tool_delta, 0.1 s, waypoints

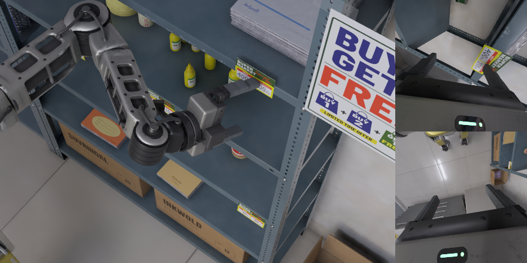R -335 833 261, 0 100 0, 60 0 80, 110. L 78 1036 619, 79 33 52, 21 -94 28, 110. Camera 2221, 0 88 48, 100 0 0

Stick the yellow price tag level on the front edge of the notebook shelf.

R500502500500500500500 L504493509502500499501
